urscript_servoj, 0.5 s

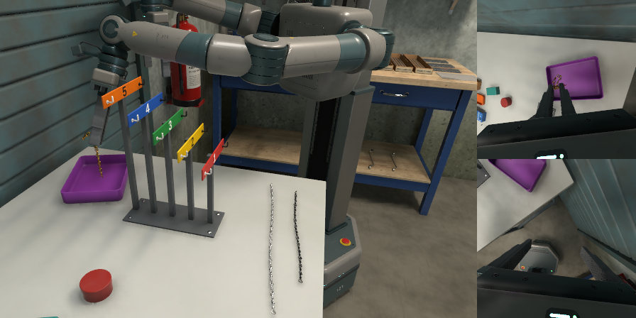R joints 108 35 -88 100 -74 99 -113, 586 -169 1033, 0 0 -100, 0 -100 0, 128. L joints 91 6 -82 56 64 -88 19, 846 51 936, 39 13 -91, -43 -85 -31, 15. Torso joints 605. Camera 1007 860 1303, -52 -71 -48, -82 58 3
servoj([1.8803, 0.6150, -1.5414, 1.7526, -1.2847, 1.7265, -1.9779]) # right
rq_move(0) # right
servoj([1.5956, 0.1021, -1.4375, 0.9718, 1.1176, -1.5346, 0.3349]) # left
rq_move(224) # left
set_torso([0.605])

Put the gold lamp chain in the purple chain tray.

servoj([1.4936, 0.0856, -1.4629, 1.0076, 1.0437, -1.4763, 0.4119]) # left
rq_move(230) # left
